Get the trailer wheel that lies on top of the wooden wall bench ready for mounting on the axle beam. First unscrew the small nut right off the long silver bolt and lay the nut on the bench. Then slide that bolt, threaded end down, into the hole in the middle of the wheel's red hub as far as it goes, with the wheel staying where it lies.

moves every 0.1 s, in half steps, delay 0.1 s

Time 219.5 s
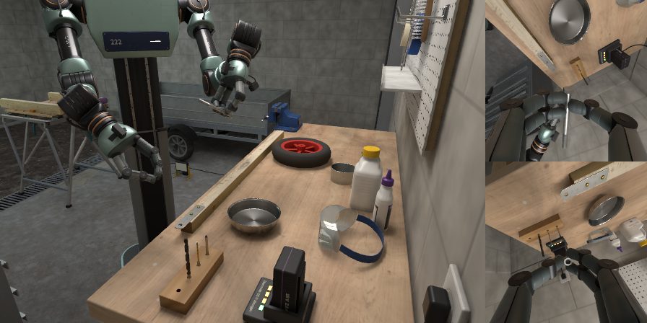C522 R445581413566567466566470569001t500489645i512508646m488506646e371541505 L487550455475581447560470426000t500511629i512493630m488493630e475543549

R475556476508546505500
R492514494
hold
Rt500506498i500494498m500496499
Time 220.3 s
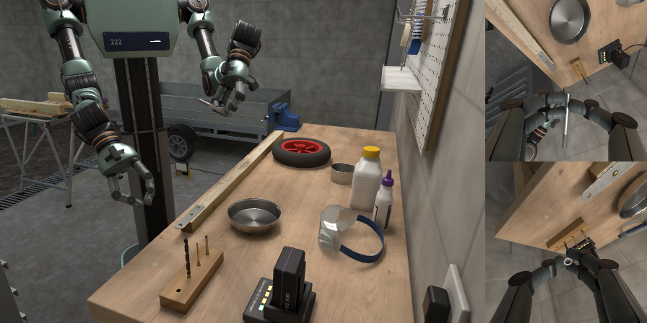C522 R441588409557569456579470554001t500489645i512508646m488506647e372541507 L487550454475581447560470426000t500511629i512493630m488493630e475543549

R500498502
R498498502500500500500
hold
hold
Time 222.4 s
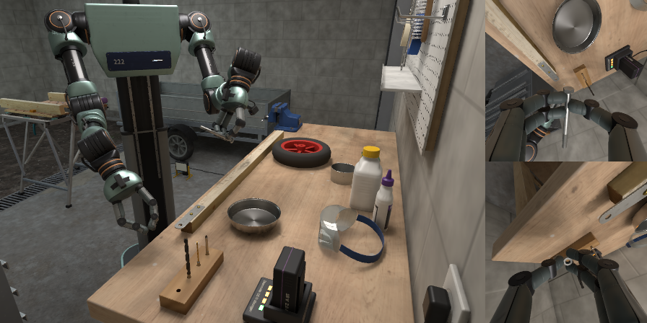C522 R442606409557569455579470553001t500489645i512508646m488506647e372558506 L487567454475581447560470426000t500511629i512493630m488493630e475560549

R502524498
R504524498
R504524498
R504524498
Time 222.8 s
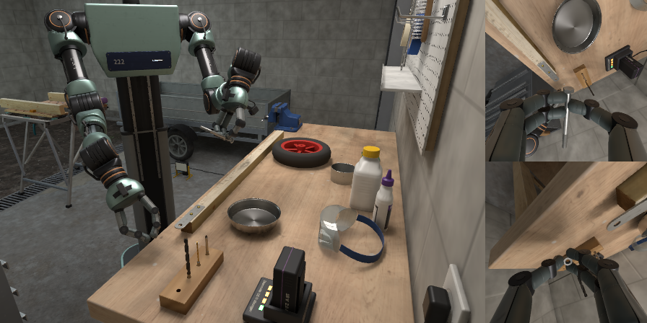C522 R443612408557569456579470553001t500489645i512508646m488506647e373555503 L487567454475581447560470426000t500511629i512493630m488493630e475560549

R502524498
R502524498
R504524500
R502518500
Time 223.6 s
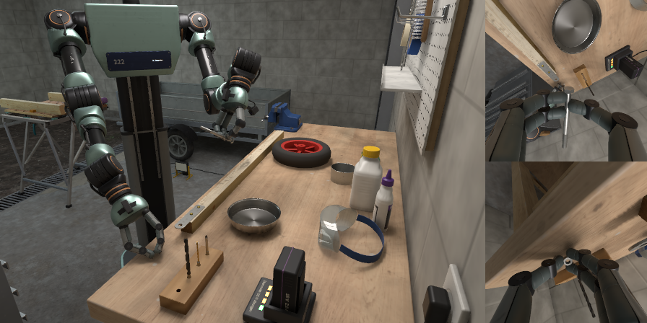C522 R444621407557569455579470553001t500489645i512508646m488506647e375549497 L487567454475581447560470426000t500511629i512493630m488493630e475560549

hold
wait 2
Rt500504498i500496498m500498499
Rt500501500i500499500m500499500
Rt500499500i500501500m500501500
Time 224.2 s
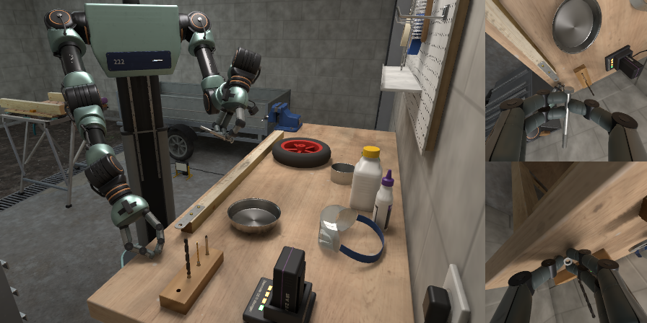C522 R444621407557569455579470553002t500489645i512508646m488507647e375549497 L487567454475581447560470426000t500511629i512493630m488493630e475560549

R498498504t500497500i500503500m500503500
Rt500496500i500504500m500504500
Rt500493500i500509500m500511500
Rt500490500i500510500m500512499
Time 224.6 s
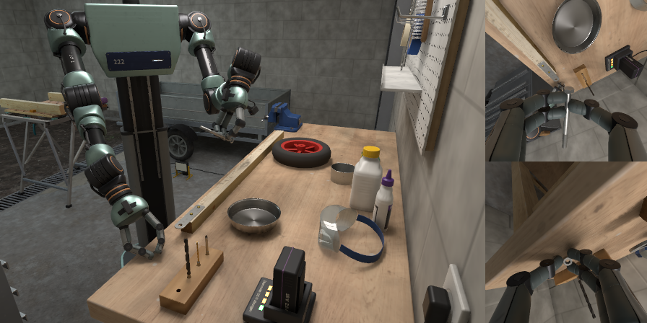C522 R444622407557569455579470553007t500486645i512511646m488510647e375548497 L487567454475581447560470426000t500511629i512493630m488493630e475560549

Rt500489501i500507500m500508500
Rt500490501i500503500
Rt500491502
R496498504t500492502
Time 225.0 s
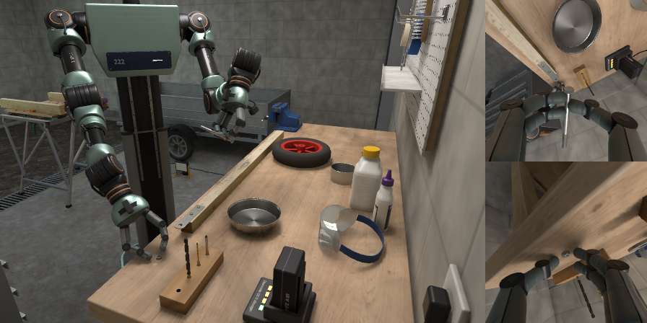C522 R445621407557569455579470553022t500480644i512519646m488519647e375548497 L487567455475581447560470426000t500511629i512493630m488493630e475560549

R494494506m500499500
R492482507t500493502
R490468507
R489448509t500503500 L498496504
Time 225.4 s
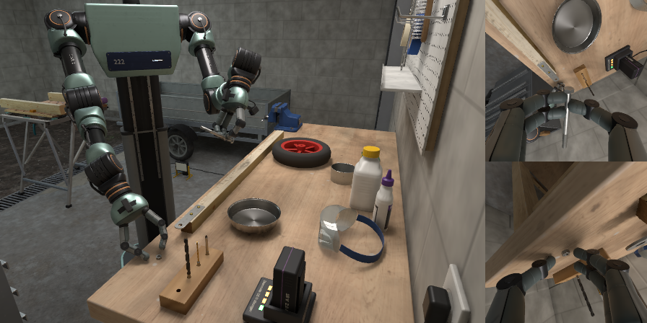C522 R443619407556570456579470553028t500473646i512519646m488518647e374553501 L487567454475581447560470426000t500511629i512493630m488493630e475560549

R487434515t500507499
R485430515
R485432513t500505500
R487444509t500502500
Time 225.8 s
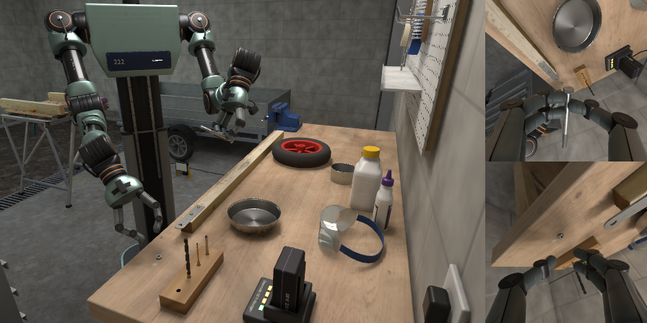C522 R441605410556569455579470553023t500479645i512519646m488518647e372559508 L487567455475581447560470426000t500511629i512493630m488493630e475560549

R490460507
R494474506
hold
hold
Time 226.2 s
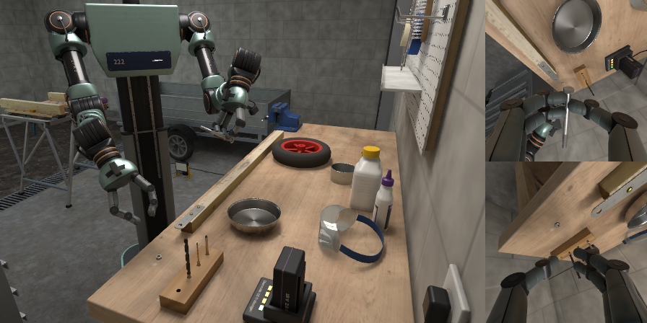C522 R439598411557569455579470553021t500480645i512519646m488518647e371560509 L487567454475581447560470426000t500511629i512493630m488493630e475560549

hold
hold
L515502521501500492500
L533506542501500484500
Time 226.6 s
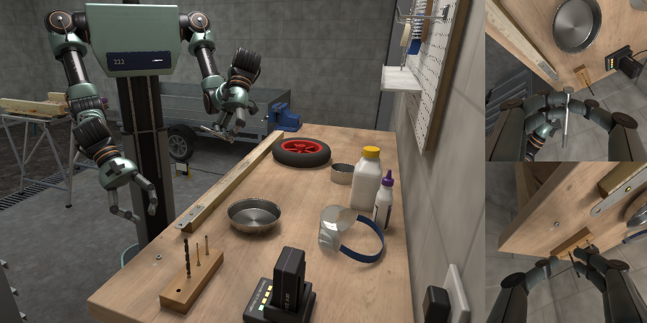C522 R439598411557569456579470553021t500480645i512519646m488518647e371560509 L488568456477582447559469426000t500511629i512493630m488493630e475560550

L552512563502498476500
L563516576504498470500
L569516581504498466500
L567516580504498466500
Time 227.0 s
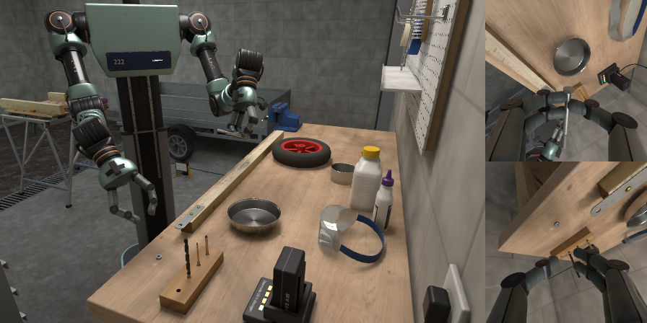C522 R439598411557569455579470553021t500480645i512519646m488518647e371560509 L502571471496586449552458426000t500511629i512493630m488493630e482565563

L567518580506498464500
L567518578506498464500
L567516580508498464500
L567516582510498463500
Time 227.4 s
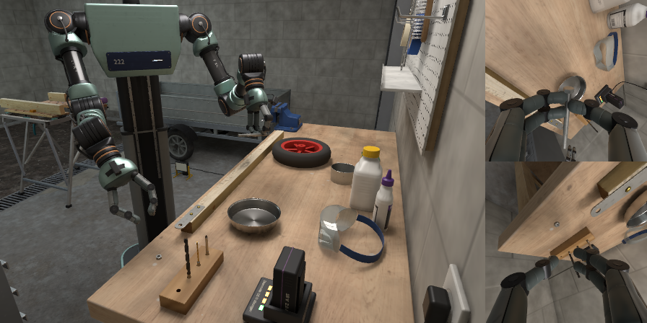C522 R439598411557569456579470553021t500480645i512519646m488518647e371560509 L517575489520586453541449424000t500511629i512493630m488493630e490567582

L569516583512498463500
L569516583514498463500
L569514581517500461500
L567514578517500461500
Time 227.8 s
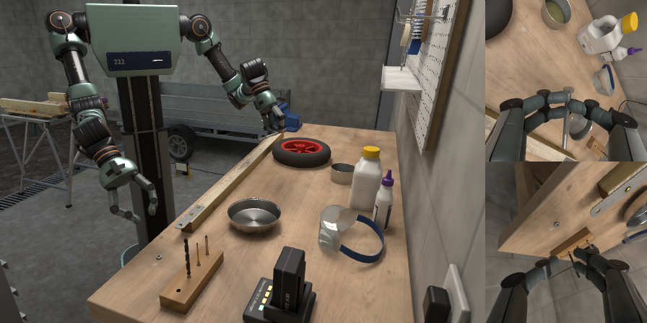C522 R439598411557569455579470553021t500480645i512519646m488518647e371560509 L534579507544581463526448419000t500511629i512493630m488493630e499562602

L565514580519500461500
L565512582521500459500
L565510586523502459500
L560508590525502457500
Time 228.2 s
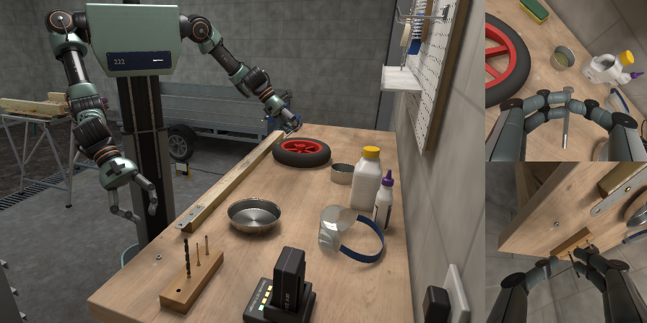C522 R439598411557569456579470553021t500480645i512519646m488518647e371560509 L549582525567569474511456411000t500511629i512493630m488493630e506551620

L554502592525502457500
L548498593527504456500
L540492595531504456500
L532488594531504456500
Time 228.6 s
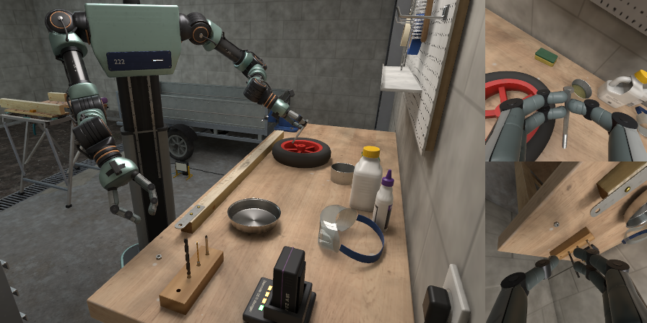C522 R439598411557569455579470553021t500480645i512519646m488518647e371560509 L561582545586548484496474403000t500511629i512493630m488493630e513534632

L525486586529506460500
L519486577526506466500
L512488561520504473500
L507494543513502481500
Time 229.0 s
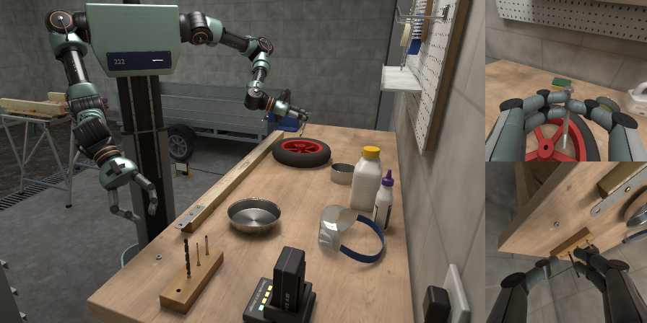C522 R439598411557569455579470553021t500480645i512519646m488518647e371560509 L566580561595527486487495401000t500511629i512493630m488493630e520518634

L504506524m500513491
L499514510
L496516504
L496512502
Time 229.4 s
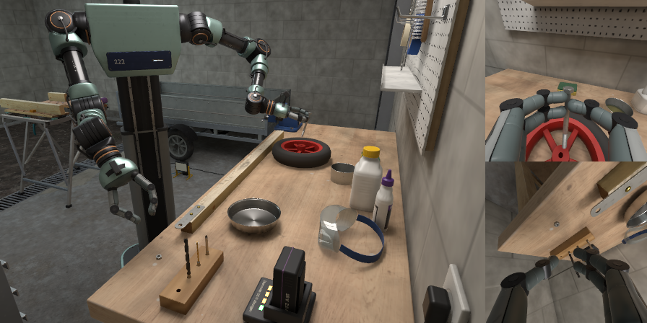C522 R439598411556569455579470553021t500480645i512519646m488518647e371560509 L566583565596524487487499401000t500511629i512493630m488493630e514525639

L496506502500500498500
L498502500
hold
hold
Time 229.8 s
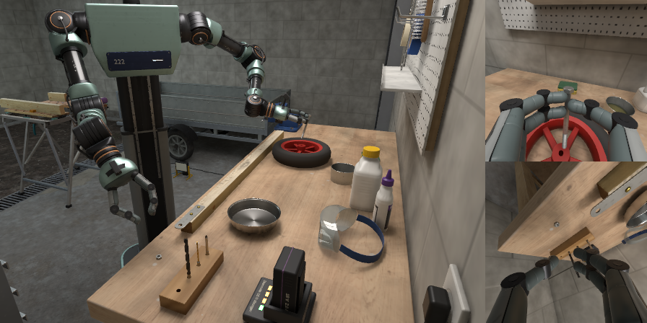C522 R439598411556569455579470553021t500480645i512519646m488518647e371560509 L567584564596523487487499401000t500511629i512493630m488493630e511529640

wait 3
L496496502
hold
L496498502
hold
hold
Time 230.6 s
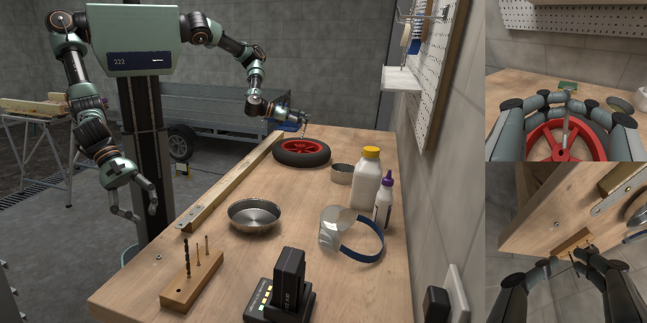C522 R439598411556569455579470553021t500480645i512519646m488518647e371560509 L566584564596523487487499401000t500511629i512493630m488493630e510529640

L497504508
L499512512
L499518510
L498520504
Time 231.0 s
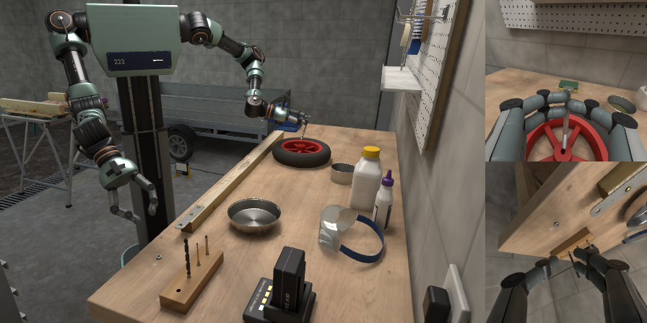C522 R439598411556569455579470553021t500480645i512519646m488518647e371560509 L566586566596523487487499401000t500511629i512493630m488493630e508531642

L496518502
L496514500
L498512500
L498508502
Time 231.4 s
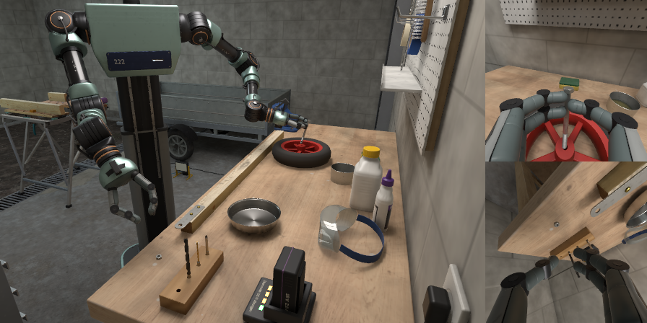C522 R439598411556569455579470553021t500480645i512519646m488518647e371560509 L566591566596523487487499401000t500511629i512493630m488493630e502538642

L498504502
L498502502
hold
L498500502
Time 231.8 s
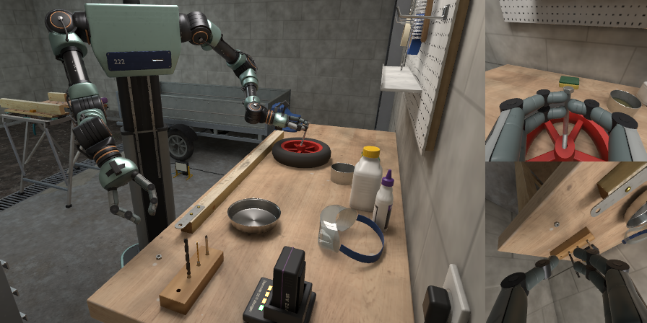C522 R439598411556569455579470553021t500480645i512519646m488518647e371560509 L567592566596523487487499401000t500511629i512493630m488493630e501539642

hold
L500502502
L502502502
hold
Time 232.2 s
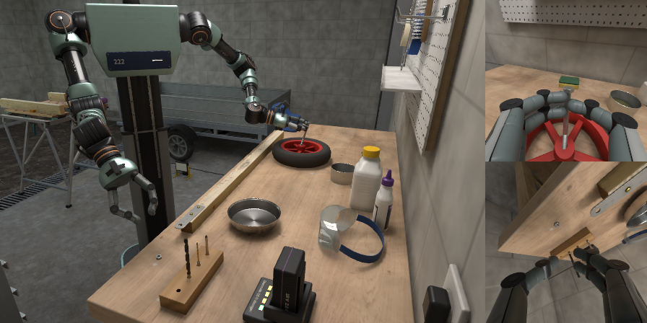C522 R439598411557569455579470553021t500480645i512519646m488518647e371560509 L567592566596523487487499401000t500511629i512493631m488493630e501539642

L498502502500500496500
L496502502499500492500
L490502503497500488500
L486502505497500484500
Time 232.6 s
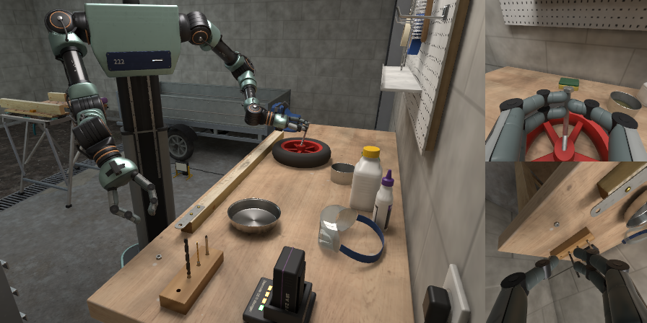C522 R439598411557569455579470553021t500480645i512519646m488518647e371560509 L566592566597518486486499401000t500511629i512493631m488493630e497543643

L482502505497500480500
L480500505497500480500
L482500503497500482500
L486500503499500486500
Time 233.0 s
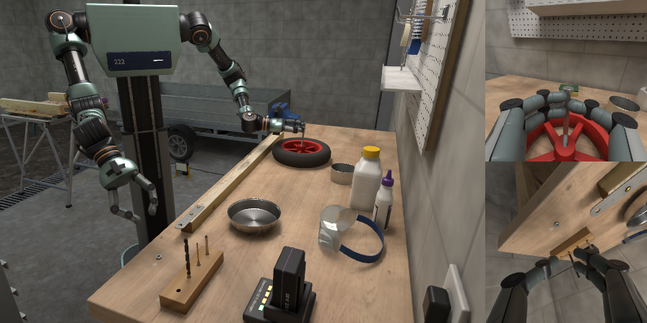C522 R439598411556569455579470553021t500480645i512519646m488518647e371560509 L563592566599504486486499401000t500511629i512493630m488493630e486552642

hold
L496498502500500498500
hold
hold
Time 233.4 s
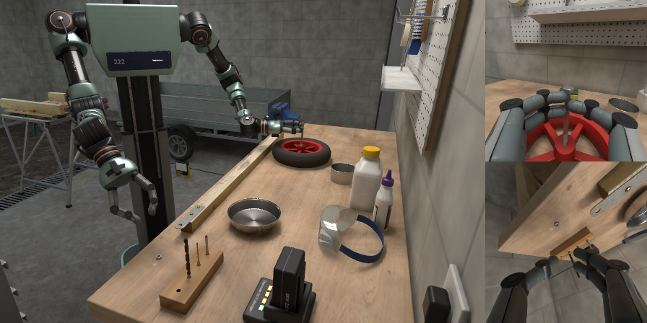C522 R439598411556569455579470553021t500480645i512519646m488518647e371560509 L562593566599500486486499401000t500511629i512493630m488493630e484554641

L498504502
L498510502
L498516502
L496520502
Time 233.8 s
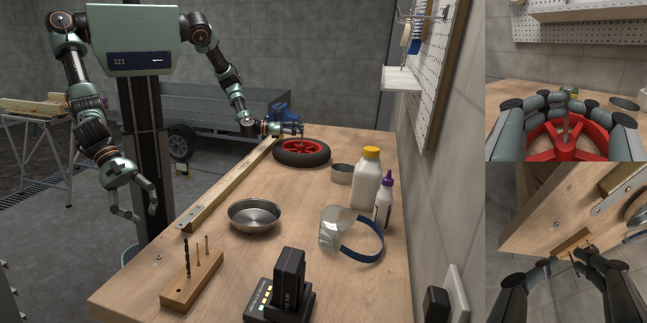C522 R439598411556569455579470553021t500480645i512519646m488518647e371560509 L562595566599500486486499401000t500511629i512493631m488493630e482555640

L496522502
L498524502500500502500
L498522502500500506500
L496520502502500506500
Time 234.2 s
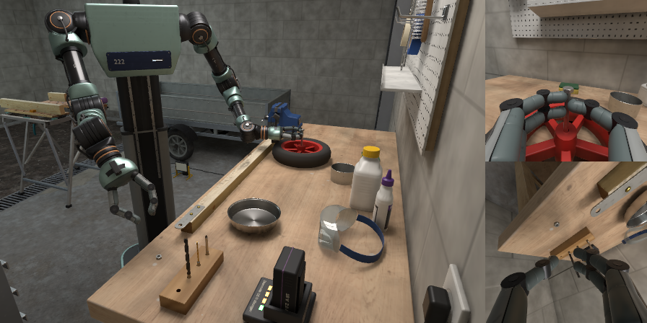C522 R439598411556569455579470553021t500480645i512519646m488518647e371560509 L562601566599502487487499401000t500511629i512493630m488493630e480558638

L496518502502500506500
L498514502501500508500
L498512502
L496508502502502506500
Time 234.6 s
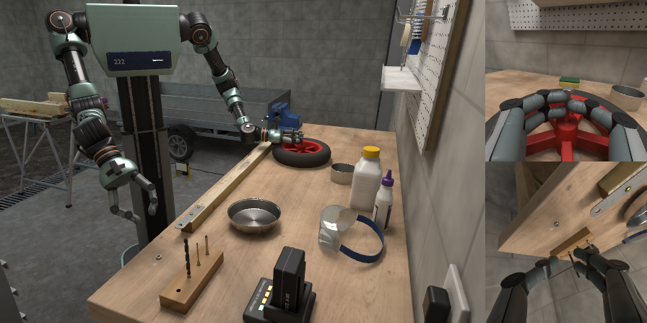C522 R439598411556569455579470553021t500480645i512519646m488518647e371560509 L563604566599506487487499401001t500511629i512493630m488493631e479559637

L496506502
L496504502t500487491i500513491m500514489
hold
hold
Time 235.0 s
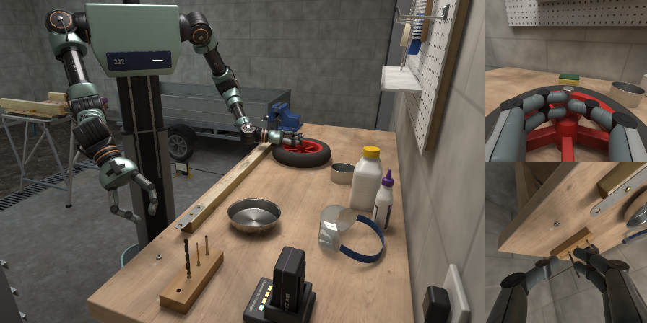C522 R439598411556569455579470553021t500480645i512519646m488518647e371560509 L562606566599508486486499401001t500511629i512493630m488493631e479559637

Lt500490494i500510494m500511492
L496498502500500502500t500496498i500504498m500504497
Lt500501500i500499500m500499500
Lt500502500i500498500m500498500
L498498502t500503500i500496500m500496500
Lt500504500i500495500m500495500
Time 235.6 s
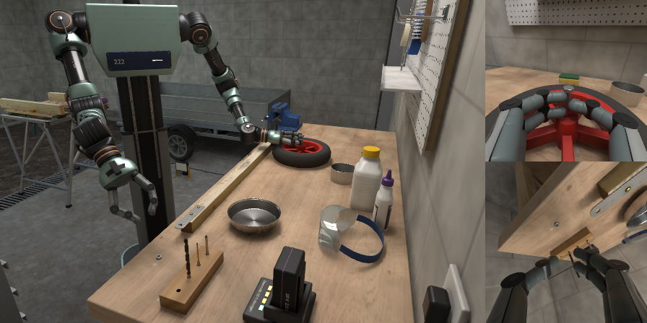C522 R439598411557569455579470553021t500480645i512519646m488518647e371560509 L562606566599509486486499401004t500513629i512492630m488492631e479559638

Lt500511500i500487500m500487500
Lt500511501i500486500m500486500
hold
hold
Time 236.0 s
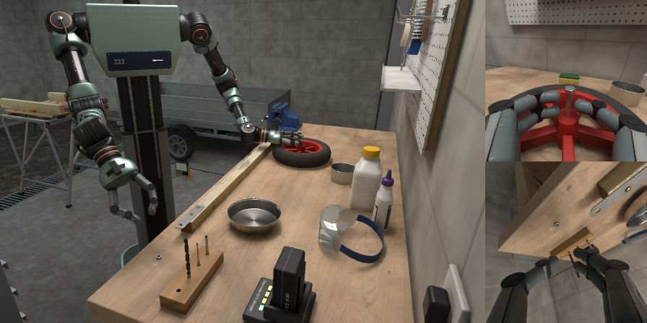C522 R439598411556569455579470553021t500480645i512519646m488518647e371560509 L562606566599509486486499401026t500523630i512480630m488480631e479559638

Lt500501500
Lt500500499
Lt500500499
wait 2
L494494502
L488490503
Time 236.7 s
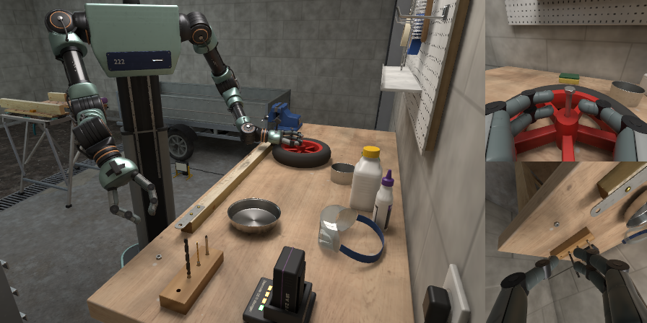C522 R439598411556569455579470553021t500480645i512519646m488518647e371560509 L562606566599509486486499401032t500525629i512476630m488476631e479559638

L480486505
L470478504
L458466505
L451452507
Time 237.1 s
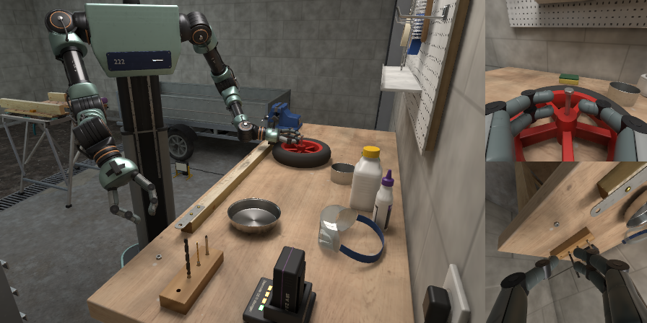C522 R439598411556569455579470553021t500480645i512519646m488518647e371560509 L557602567599509486486499401032t500525629i512476630m488476631e477557642

L455444507
L466442506
L478452505
L486466503
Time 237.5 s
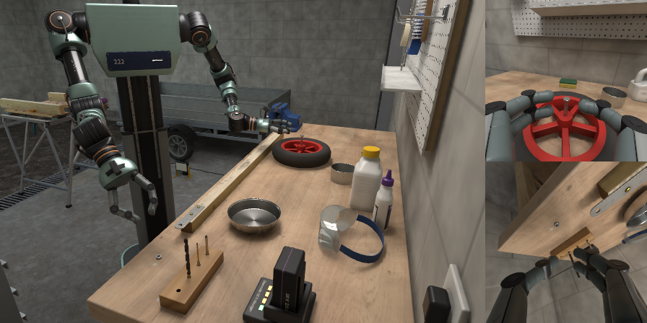C522 R439598411557569455579470553021t500480645i512519646m488518647e371560509 L549591568599509486486499401032t500525629i512476630m488476631e478551648

L492478503
L494488502
hold
hold
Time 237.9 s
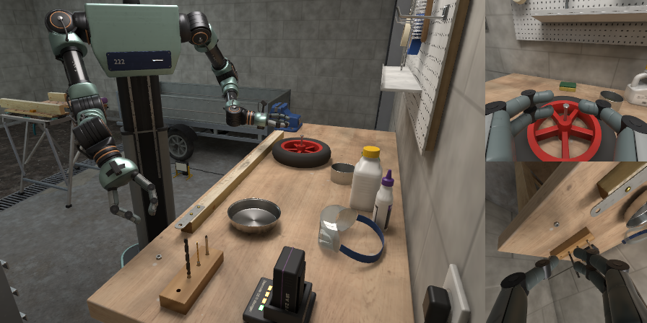C522 R439598411556569455579470553021t500480645i512519646m488518647e371560509 L547587568599509486486499401032t500525629i512476630m488476631e479550649

hold
hold
hold
hold
